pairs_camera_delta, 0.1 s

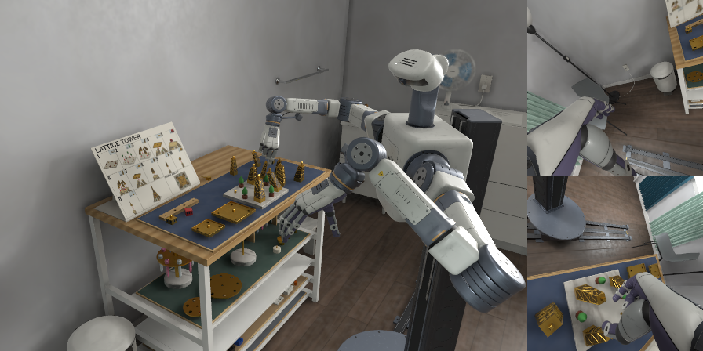R 22 -72 1785, -23 73 64, 2 66 -75, 23, tips 15 20 125, 15 74 125, 6 43 74, -10 40 66, -21 40 59. L 107 130 982, -1 92 40, 100 0 2, 96, tips 15 12 123, 21 -106 124, 4 -106 125, -13 -107 122, -28 -104 102. Base. Camera 806, 1 -92 -40

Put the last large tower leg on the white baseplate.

R: position x=+37 y=-9 z=+22 rotation rx=-0.3 ry=+9.9 rz=+1.0 grip=+1 thumb thumb_x=+1 thumb_y=+0 thumb_z=+0 index index_x=+0 index_y=+0 index_z=+0 middle middle_x=+0 middle_y=+0 middle_z=-1 ring ring_x=+0 ring_y=+0 ring_z=+0 little little_x=+0 little_y=+0 little_z=-1 | L: position x=+0 y=+0 z=+0 rotation rx=-0.1 ry=+0.0 rz=+0.0 | base forward=+0 left=+0 turn_left=+0.0
